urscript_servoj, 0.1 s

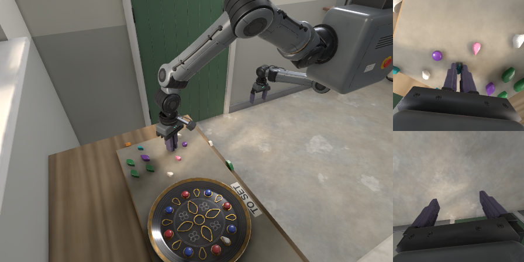R joints 21 -7 -18 65 1 -87 18, 529 -81 577, 0 0 -100, 0 100 0, 94. L joints 22 124 -76 100 -36 23 108, 135 712 811, 0 0 -100, -43 90 0, 13. Torso joints 293. Base. Camera -474 922 1410, 68 -36 -64, -47 -88 -1
servoj([0.3662, -0.1218, -0.3057, 1.1397, 0.0175, -1.5247, 0.3107]) # right
rq_move(0) # right
servoj([0.3815, 2.1605, -1.3319, 1.7536, -0.6314, 0.3938, 1.8933]) # left
rq_move(219) # left
set_torso([0.293])
set_base([0.000, 0.000, 0.0000])

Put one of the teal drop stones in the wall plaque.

servoj([0.3812, 2.1753, -1.3233, 1.7591, -0.6394, 0.4039, 1.8921]) # left
rq_move(226) # left
set_base([0.000, 0.000, 0.0003])
